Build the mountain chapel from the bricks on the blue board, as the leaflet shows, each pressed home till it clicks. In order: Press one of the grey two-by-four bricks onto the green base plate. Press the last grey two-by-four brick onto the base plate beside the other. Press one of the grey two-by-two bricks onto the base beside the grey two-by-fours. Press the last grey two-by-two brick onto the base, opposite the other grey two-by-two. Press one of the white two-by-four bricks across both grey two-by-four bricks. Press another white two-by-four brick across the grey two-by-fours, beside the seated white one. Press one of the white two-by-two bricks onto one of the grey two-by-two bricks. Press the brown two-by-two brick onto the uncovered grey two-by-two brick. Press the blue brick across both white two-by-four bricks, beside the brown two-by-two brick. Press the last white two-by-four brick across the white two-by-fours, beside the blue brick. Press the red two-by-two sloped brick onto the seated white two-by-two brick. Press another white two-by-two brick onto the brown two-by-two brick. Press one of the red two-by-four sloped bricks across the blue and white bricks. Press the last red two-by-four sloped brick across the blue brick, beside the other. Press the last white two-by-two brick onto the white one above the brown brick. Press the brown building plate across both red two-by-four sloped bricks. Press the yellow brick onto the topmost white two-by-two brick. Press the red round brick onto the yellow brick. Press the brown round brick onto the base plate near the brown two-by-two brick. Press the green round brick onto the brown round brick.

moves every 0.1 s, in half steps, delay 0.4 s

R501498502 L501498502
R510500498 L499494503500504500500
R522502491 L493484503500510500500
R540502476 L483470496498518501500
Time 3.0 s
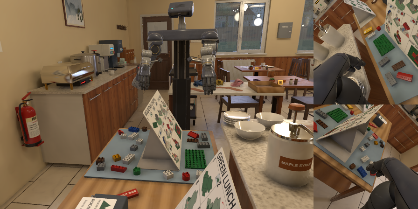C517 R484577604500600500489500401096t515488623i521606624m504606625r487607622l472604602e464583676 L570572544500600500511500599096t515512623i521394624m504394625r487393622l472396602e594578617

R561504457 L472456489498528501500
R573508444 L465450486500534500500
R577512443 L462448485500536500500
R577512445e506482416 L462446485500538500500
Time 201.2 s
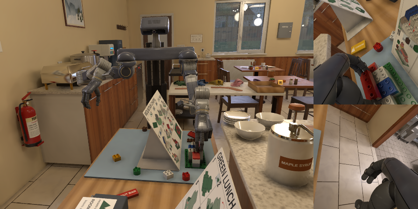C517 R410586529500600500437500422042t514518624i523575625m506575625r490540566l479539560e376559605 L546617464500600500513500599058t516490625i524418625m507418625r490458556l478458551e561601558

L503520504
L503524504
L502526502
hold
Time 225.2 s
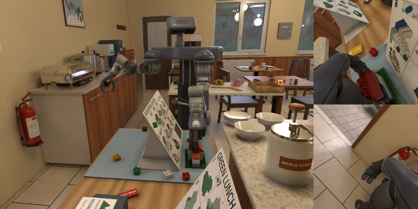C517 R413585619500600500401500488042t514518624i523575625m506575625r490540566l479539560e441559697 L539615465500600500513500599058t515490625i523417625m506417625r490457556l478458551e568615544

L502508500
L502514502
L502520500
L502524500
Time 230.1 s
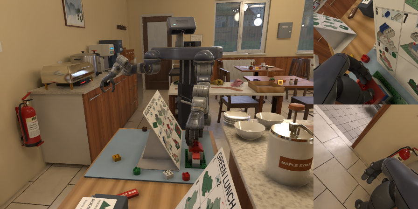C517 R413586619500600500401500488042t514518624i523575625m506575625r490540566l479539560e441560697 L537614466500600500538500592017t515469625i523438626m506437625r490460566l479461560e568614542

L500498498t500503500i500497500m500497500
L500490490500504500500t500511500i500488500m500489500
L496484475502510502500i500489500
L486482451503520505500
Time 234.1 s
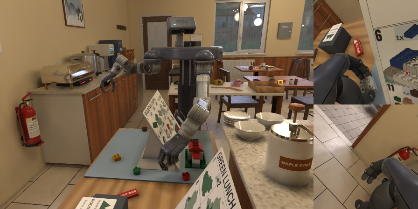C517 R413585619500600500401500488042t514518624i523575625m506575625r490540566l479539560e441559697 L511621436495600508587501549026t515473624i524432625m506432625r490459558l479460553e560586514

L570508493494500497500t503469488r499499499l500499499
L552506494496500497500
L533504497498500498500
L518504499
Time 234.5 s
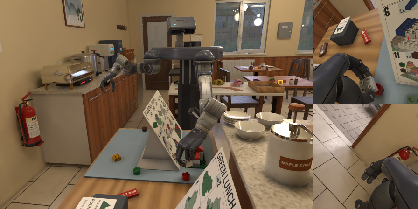C517 R413585619500600500401500488042t514518624i523575625m506575625r490540566l479539560e441559697 L532619434499600502586500550026t515473624i524432625m506432625r490458557l478459552e569590515

L508502501
L504498503498500500500
hold
hold
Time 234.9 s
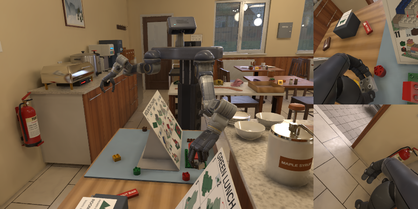C517 R413585619500600500401500488042t514518624i523575625m506575625r490540566l479539560e441559697 L540620432500600500586500550026t515473624i524432625m506432625r490458556l478458551e572591515

R502496502 L500496500
R502486502e498486498 L500486500e502484498
R502474502e498472498 L500472502e502470498
R502462502e498462498 L502460502e500460498
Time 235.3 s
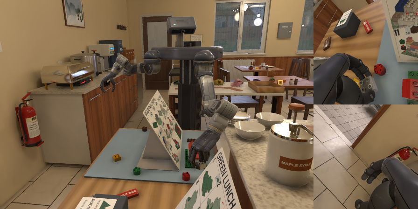C517 R413585619500600500401500488042t514518624i523575625m506575625r490540566l479539560e441559697 L541620432500600499586500550026t515473624i524432625m506432625r490458556l478458551e573591516

R502452502e496456497 L502452502e500456498
R502448502e495454495 L502448502e499454496
R502452500e495456495 L502452502e498456498
R500456500e496458497 L502458502t504469488i497517495r500499500e498456498
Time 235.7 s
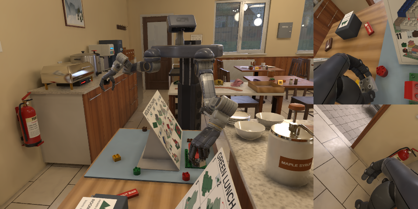C517 R413581619500600500401500488042t514518624i523575625m506575625r490540566l479539560e441556697 L540616432500600499586500550026t515473624i524432625m506432625r490458556l478458551e573588516

R500456502e498456500 L502456502e500456498
R502458502e498458500 L502458502e500456498
R502460502e500458500 L502458502e498456498
R502460502e498458500 L502458502e498456498
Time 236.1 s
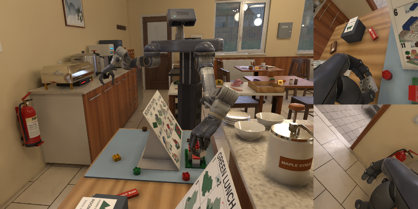C517 R413570619500600500401500488042t514518624i523575625m506575625r490540566l479539560e441547697 L541605432500600499586500550026t515473624i524432625m506432625r490458556l478458551e573578515

R502456502e498458498 L500458502e498456498
R502456502e496458497 L500456502e500456498
R502458502e498458498 L502458502e500456498
R502466502e500462500 L502466500e500458500
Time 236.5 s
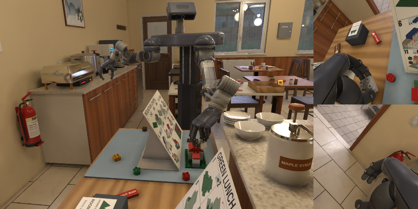C517 R413561619500600500401500488042t514518624i523575625m506575625r490540566l479539560e441537697 L541596432500600499586500550026t516473624i524432625m506432625r490457556l478458551e573569515

R502480502e502474500 L502480500e498468502
L502492502
hold
hold
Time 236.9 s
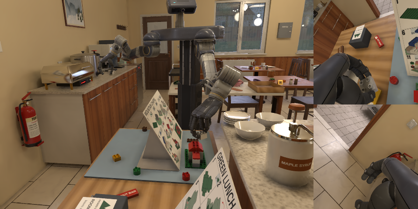C517 R413552619500600500401500488042t514518624i523575625m506575625r490540566l479539560e441528697 L541587432500600499586500550026t516473624i524432625m506432625r490457556l478458551e573560515

hold
hold
B501499500
B506491500
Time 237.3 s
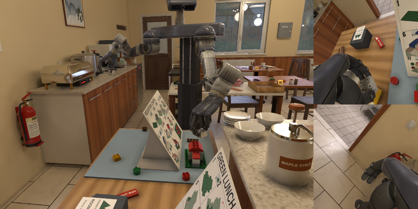C517 R413551619500600500401500488042t514518624i523575625m506575625r490540566l479539560e442525697 L540586432500600499586500550026t516473624i524432625m506432625r490457556l478458551e573556516

B514480500
B522468500
B528459500
B531454500
B532453501
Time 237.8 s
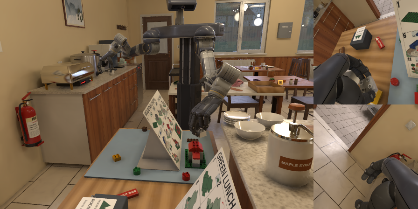C517 R410550619499600500401499488042t514518624i523575625m506575625r490540566l479539560e436525698 L538586432499600500586501550026t516473624i524432625m506432625r490457556l478458551e568556516

B530456501
B525462500
B519472500
B511483500
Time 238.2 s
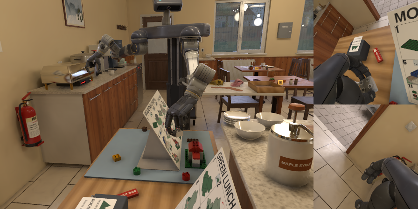C517 R387551621501600500401501488042t514518624i523575625m506575625r490540566l479539560e420525699 L514586434500600499586500550026t516473624i524432625m506432625r490457556l478458551e551556518

R510494500
hold
hold
hold
